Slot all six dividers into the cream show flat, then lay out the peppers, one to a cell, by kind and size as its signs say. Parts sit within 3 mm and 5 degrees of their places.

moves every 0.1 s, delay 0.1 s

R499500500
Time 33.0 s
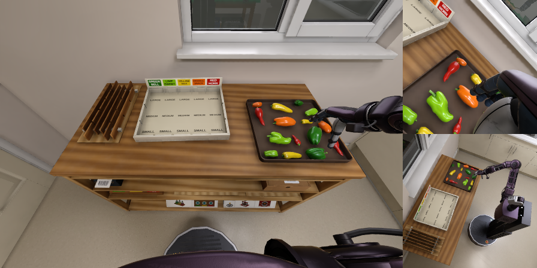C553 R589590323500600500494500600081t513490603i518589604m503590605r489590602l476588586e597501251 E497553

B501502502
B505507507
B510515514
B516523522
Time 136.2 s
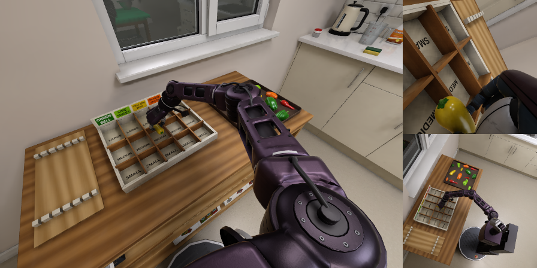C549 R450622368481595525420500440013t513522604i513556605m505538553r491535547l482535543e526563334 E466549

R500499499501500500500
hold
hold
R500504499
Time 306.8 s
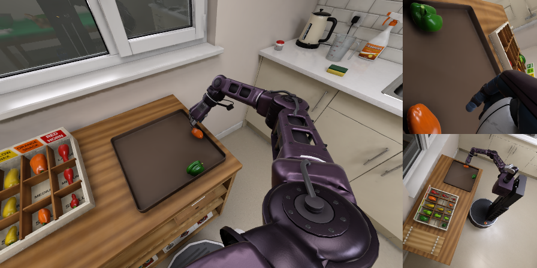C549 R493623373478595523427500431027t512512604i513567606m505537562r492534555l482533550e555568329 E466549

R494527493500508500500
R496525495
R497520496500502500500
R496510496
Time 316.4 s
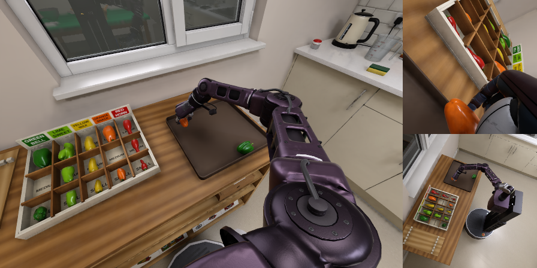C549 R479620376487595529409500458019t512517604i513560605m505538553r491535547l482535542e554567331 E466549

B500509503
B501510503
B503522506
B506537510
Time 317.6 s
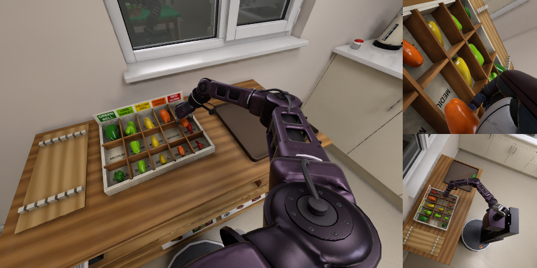C549 R479620376487595529409500458019t512517604i513560605m505538553r491535547l482535542e555567331 E466549

Rt502513497i501489498r500501500 B503521506
hold
hold
hold
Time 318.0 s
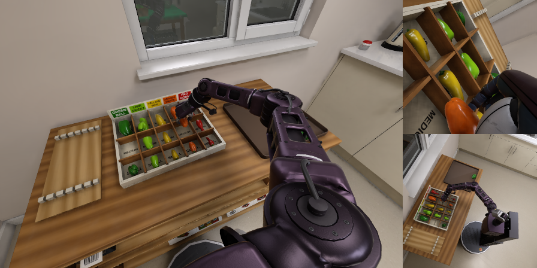C549 R479620376487595529409500458019t513518604i512561605m505538553r491536547l482535542e552567331 E466549

hold
hold
hold
Rt500511498
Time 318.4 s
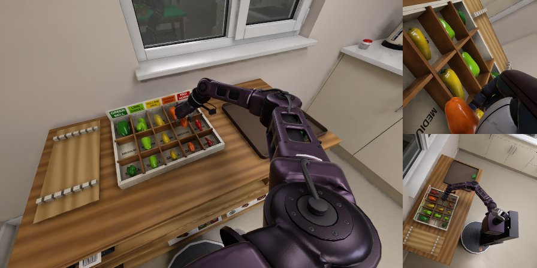C549 R478620376487595529409500458019t513518604i512561605m505538553r491536547l482535542e551567330 E466549

hold
hold
hold
R498505498
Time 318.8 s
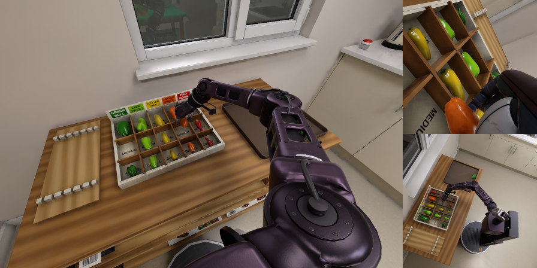C549 R478620376487595529409500458019t513517604i512560605m505538553r491536547l482535542e551567330 E466549

R497512497
R497519497
R497523497500499500500
R497525498
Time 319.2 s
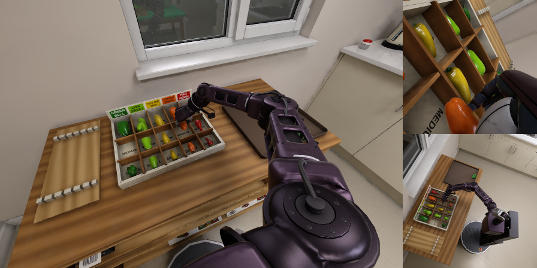C549 R477627376486595529409500458019t513517604i512560605m505538553r491536547l482535542e549570330 E466549

R499524498
R500520498
R500515499
R500508499
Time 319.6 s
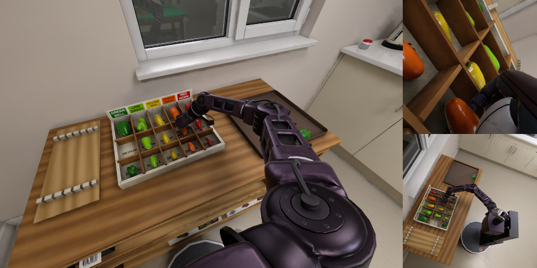C549 R477636375486595529409500458019t513517604i512560605m505538553r491536547l482535542e546575329 E466549

hold
hold
hold
hold
Rt500509498i502491498
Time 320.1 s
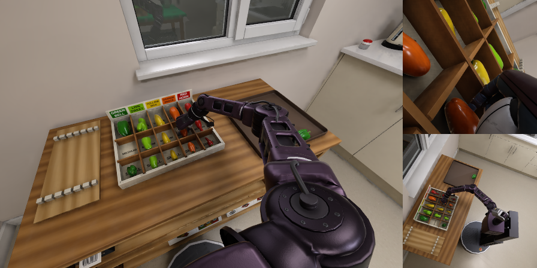C549 R477637375486595529409500458019t513517604i512560605m505538553r491536547l482535542e546575329 E466549

R499498499t500503500i501497500
Rt500499500i500501500
R499497498t500497500i499503500
R500496498t500495500i499505500
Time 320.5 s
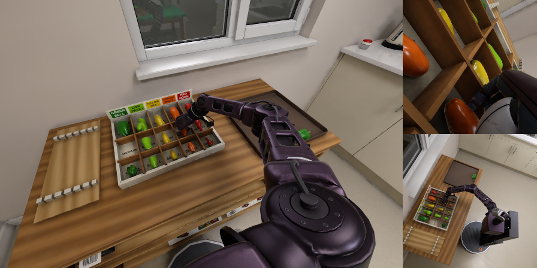C549 R477637375486595529409500458021t513516605i513562606m505538553r491536547l482535542e546575329 E466549

R500493499t500494500i500507500m500499504r500499504l500499503
R500487499t500496500i500504500m500498506r500499503
R500479499t500499500m500499506r500498506l501498505
R503470499500501500500m500500505r500500503l500499502e511482502
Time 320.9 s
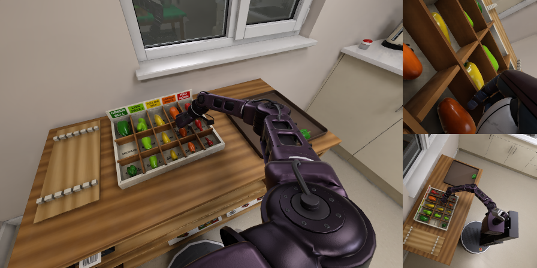C549 R477633375486595529409500458029t513511604i512568606m505536557r492535550l482534545e547574329 E466549

R509464498500503500500m500500504r500500503
R526469497500509499500r500500502l500500501
R544481496501515497500
R559491496501520497500r500500502
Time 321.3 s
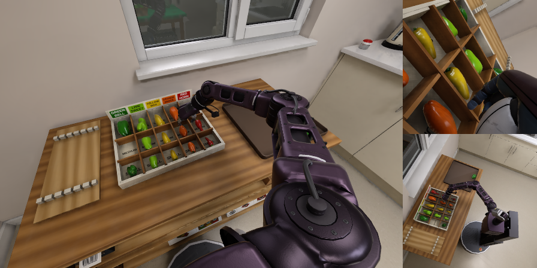C549 R484621375490595530406501465028t513511604i512568605m505536562r492534554l482533547e555566329 E466549

R564496496501522497500r500500501l500500501
R565500496500523497500l500500501
R564501496500523496500l500500501
R565500496499523496500l501500501
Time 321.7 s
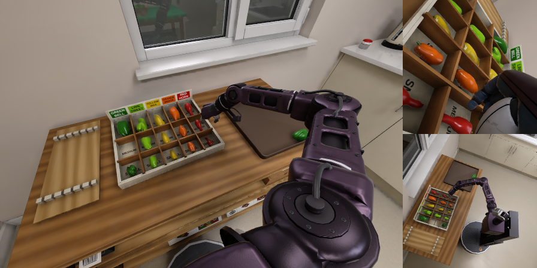C549 R510619374504594533400505496028t513511604i512568605m505536562r492534555l482533549e575560319 E466549

R565500496499523496500
R564500497499522497500
R564501497499522497500l500500501
R564500498499523496500
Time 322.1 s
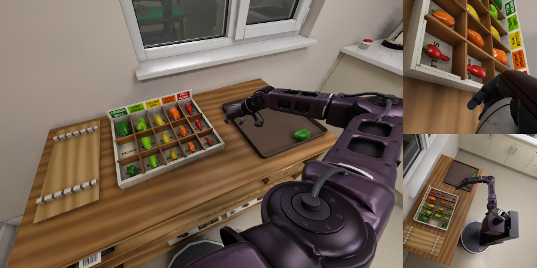C549 R538620373518594528404510528028t513511604i512568605m505536562r492534555l482533549e588554307 E466549

R565500498499523496500
R565500498499523496500
R565501498498522497500e511493482
R565500498498522497500
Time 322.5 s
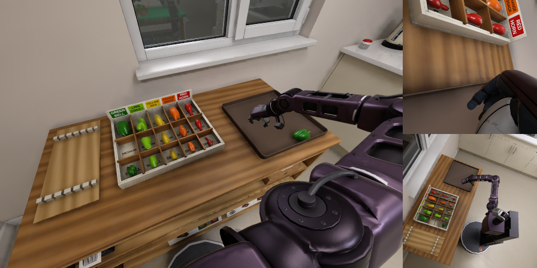C549 R565620372530594518419515557028t513511604i512568605m505536562r492534555l482533550e595548298 E466549

R564500498498523497500
R565500498497523497500
R564500499497523497500
R561500499497521497500
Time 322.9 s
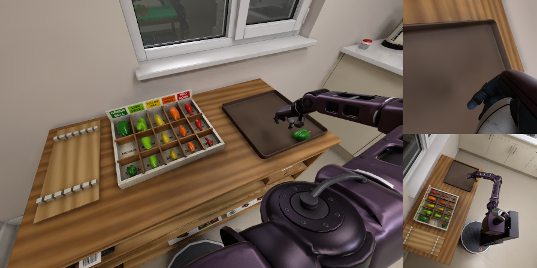C549 R593620371537593504442520579028t513511604i512568605m505536562r492534555l482533550e597546293 E466549

R556500498498519498500
R541500499498514498500
R527499499499510498500
R511500499
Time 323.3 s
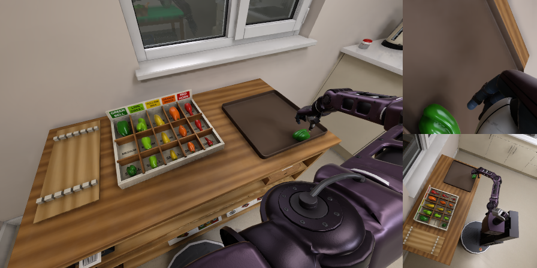C549 R613620370538592491463524590028t513511604i512568605m505536562r492534555l482533550e597546293 E466549

hold
R499499500500500500500
hold
hold
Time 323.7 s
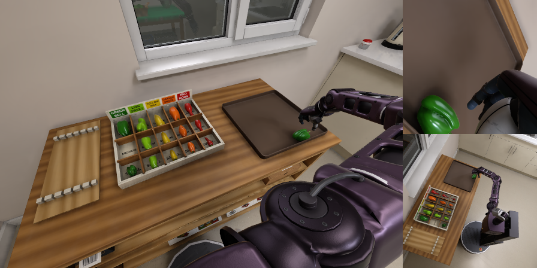C549 R616620370538592490465524591028t513511604i512568605m505536562r492534555l482533550e597547294 E466549

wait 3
R497500500
hold
hold
R498499500
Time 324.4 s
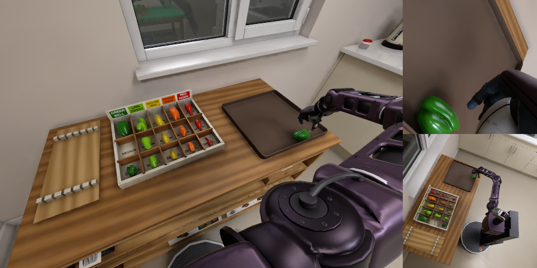C549 R615621370538592490465524591028t513511604i512568605m505536562r492534555l482533550e597547294 E466549

hold
hold
R500504500500502500500t500489500i500511500
R501509500500503500500
R501516500500505499500
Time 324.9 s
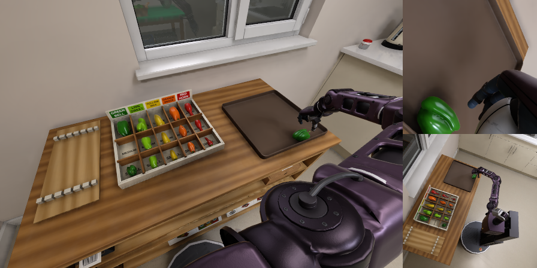C549 R615622370538592490467524591036t513506605i512573606m505536562r492534555l482533550e596547295 E466549

R502519500500505499500
R501522500500504500500
R500522499
R498519499
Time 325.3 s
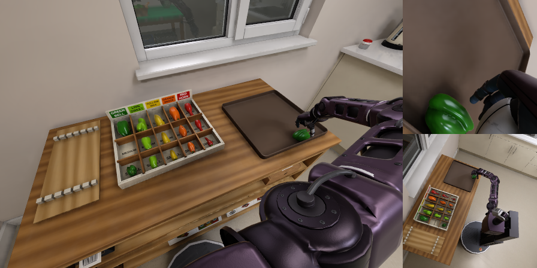C549 R616630370537592487472524593045t513500604i512578606m505536562r492534555l482533550e595550298 E466549

R498514499
R498507499
R499502499
hold
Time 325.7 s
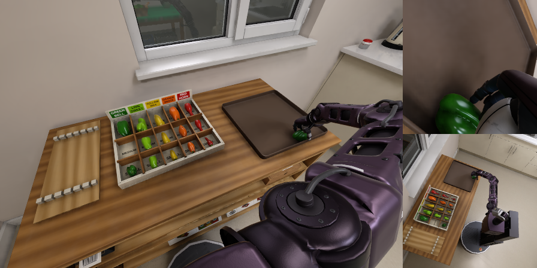C549 R616635370537592487472524593045t513500604i512578606m505536562r492534555l482533550e593552301 E466549

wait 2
Rt500505500i500496500
hold
Rt500505500i500496500
Rt500504500i500496500
Rt500504500i500496500
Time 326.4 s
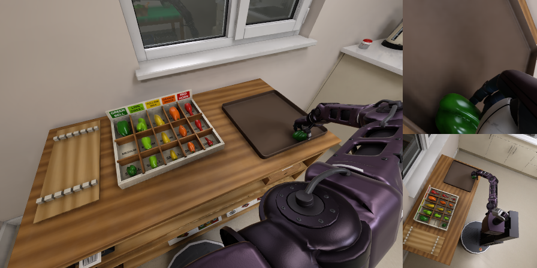C549 R616635370537592487472524593038t513505604i512574606m505536562r492534555l482533550e593552301 E466549

Ri500496500
Rt500503500i500496500
Rt500504500i500496500
Rt500504500i500496500
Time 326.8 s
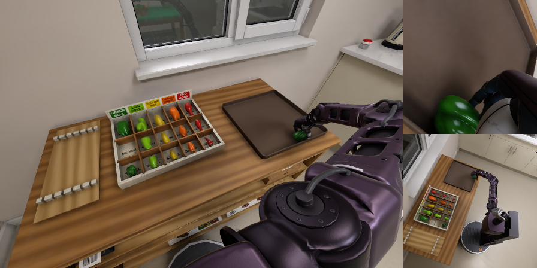C549 R616635370537592487472524593031t512509604i512570606m505536562r492534555l482533550e593552301 E466549

Rt500504500i501500500
Rt500504500i500501500
Rt500504500
Rt500501500i500497500
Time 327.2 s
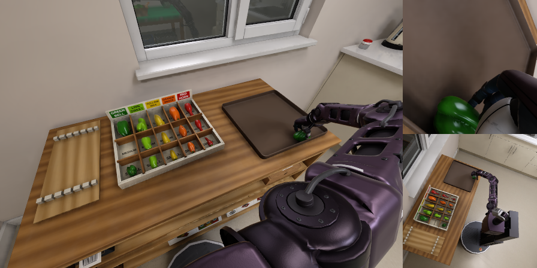C549 R616635370537592487472524593027t513513604i513569606m505536562r492534555l482533550e593552301 E466549

Rt501505499i501492499m500500499r500500499l500500499
Rt501510499i501488499m500500497r500500497l500500498
Rt501512498i501488498l501500498
R498495499t501513498i501488499m500500497l501500498
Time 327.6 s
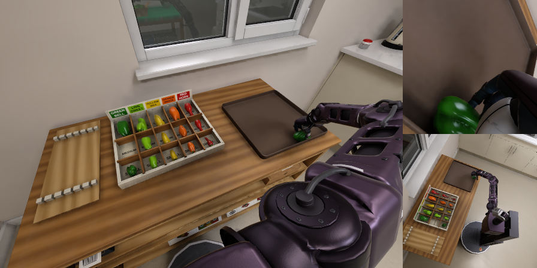C549 R616635370537592487472524593025t513514604i513567605m505536560r492534553l482533549e593552301 E466549

R498487500t501513498m500500497r500500498l501500498
R498475500r500500498
R497463499t500509499i500492499m500500497r500500498l500500498
R488460497500497500500t500505499i500495499r500500498l500500498
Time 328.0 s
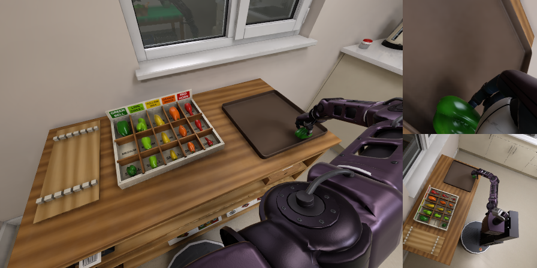C549 R616629370538592487472524593024t513515604i513566605m505536557r492534551l483533547e594550299 E466549

R472466495501493500500t500506499i500494499m500501498r500501498e510487480
R454478494502489501500t500507499i501493499l500501499
R442490493502486501500t501509499i501492499
R435497493501484501500t501510498i501490499m500500499r500501499l500501499
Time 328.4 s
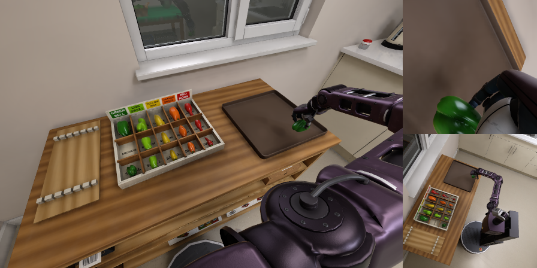C549 R603617369538592494462522590025t513514604i512566605m505537555r492535549l482534545e598545291 E466549

R433500492501484502500t501512498i501489499
R432501492502483502500t501513498i501488499m500500499r500501499l500501499
R433501492502483502500r499501499l500501499
R432502491501483502500t500510499i501490499m500501499
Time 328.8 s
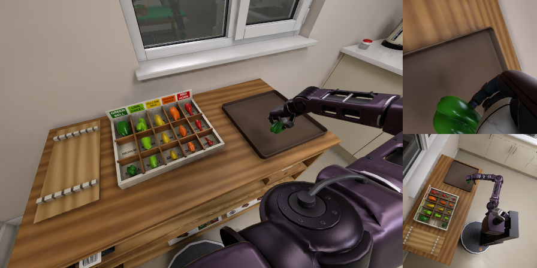C549 R577617366537593505442519579024t513515604i512566605m505537554r492536548l482535544e598543290 E466549

R433501492501484502500t500509499i501491499
R433501492501484502500t500507499i501492499
R434501492501484502500t500505499i500495499m500499501r500499500
R435501492501483502500m500499502r500499501l501499501
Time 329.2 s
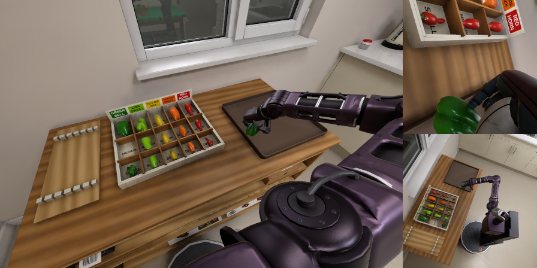C549 R550617363533593514425517564025t512515604i512566605m505538553r491536547l482535543e595546296 E466549

R434501492502483502500r500499502
R435500492502484503500i501495500m500500502l500499502
R434501491501483503500
R435500492501483502500
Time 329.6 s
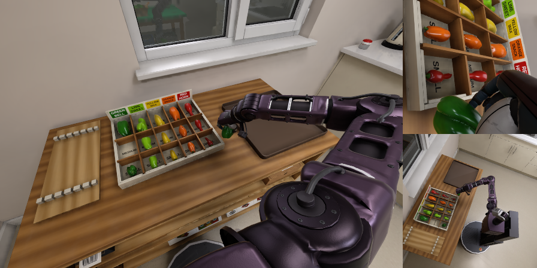C549 R523618361525594524411513545025t512514604i512567605m505537555r491535549l482534545e589553307 E466549

R434501492501483502500e467517530
R434501492500484503500
R435500493500484503500
R435500492501484502500l501500500
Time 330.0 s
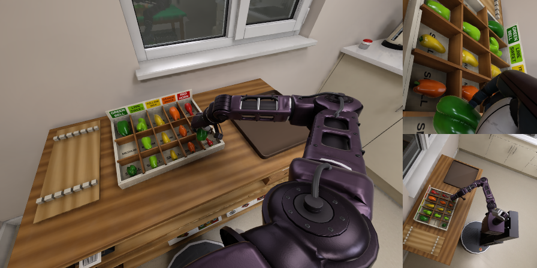C549 R496618358516594529403510523025t512514604i513567605m505537556r491535549l481534545e575560319 E466549

R434500492501483502500
R435500492500483503500
R435500492500484503500t501506499i501494499
R435500492500484503500t501508499i501492499
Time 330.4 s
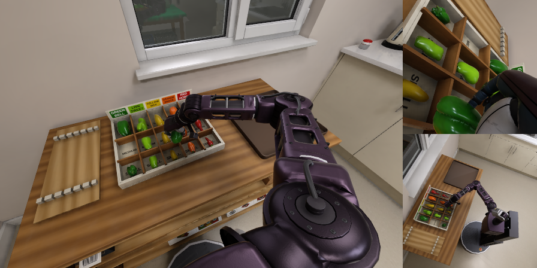C549 R470618355506595532400507499025t512514604i513567605m505537556r491535549l482534545e557567328 E466549

R435501492500483503500t501509499i501491499m500500499r500500499l500500499e446506510
R435500492500483503500t501510499i501490499m500500498r500501498e443502507
R435500493501484503500t501511498i501489499l500501498
R439500493500485502500t501513498i501488499m500500498
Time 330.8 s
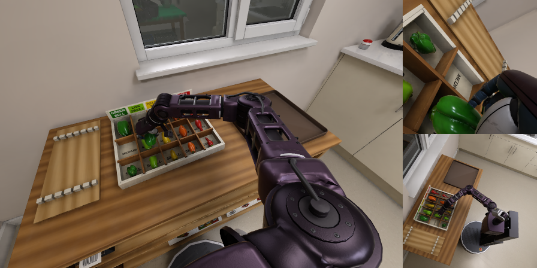C549 R442619352495595532403503476024t513515604i513566605m505537554r491536548l482534544e534570333 E466549

R445500493500486502500
R455500494500488502500r500500499
R467500495500491502500
R480499497500495502500
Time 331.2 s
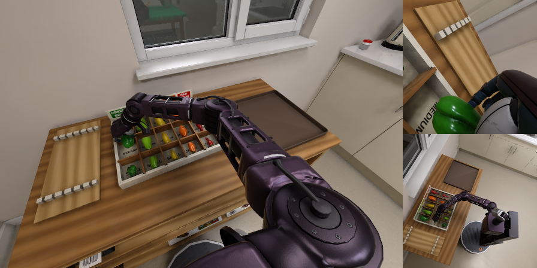C549 R421619350487595529409501458024t513515604i513566606m505537553r491536547l482535543e512571330 E466549

R491499498500498501500
Rt500510498i500490498m500501500
Rt500506499i500494499
Rt500505499i500495499m500500501r500500501l501500501
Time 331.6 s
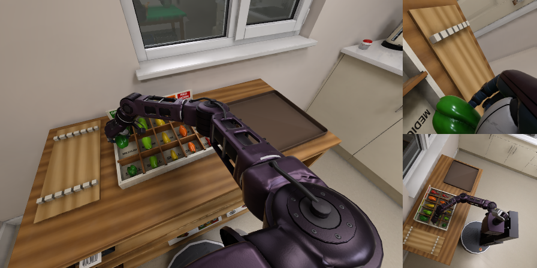C549 R418619350486595529410500455024t513515604i513566605m505538553r491536547l482535543e506572329 E466549

Rm500499502r500500502l501499501
Rm500499502r500499502l500499502
R501499499m500500502
R502499499
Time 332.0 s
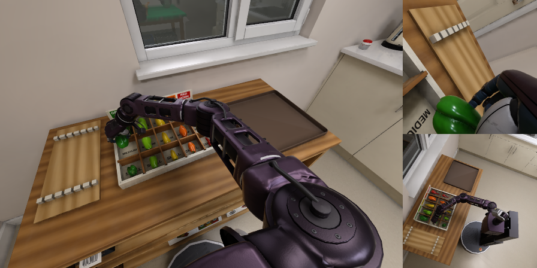C549 R418619350486595529410500456025t513514604i512566605m505537555r492535549l482534544e506572329 E466549

hold
R500500498
hold
hold
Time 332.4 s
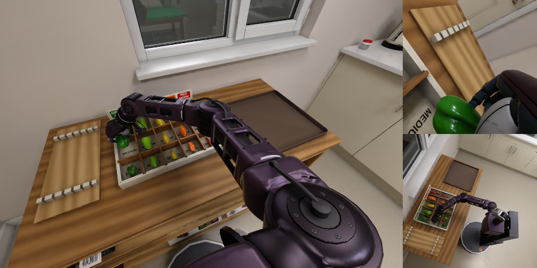C549 R418619350486595529410500456025t513514604i512566605m505537556r491535549l481534545e507572329 E466549

R500504499
R500509499500501500500
R499516498
R499520498501502500500
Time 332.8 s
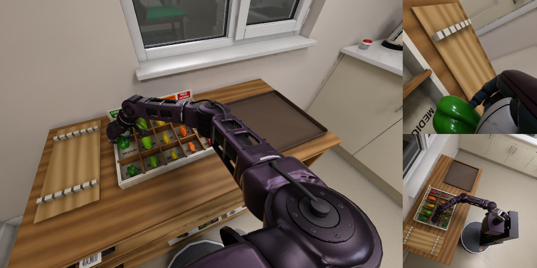C549 R418622350486595529410500456025t513514604i512566605m505537556r491535549l481534545e507573328 E466549

R500523499501502500500
R500523499500502500500
R499518499500502500500
R499513498
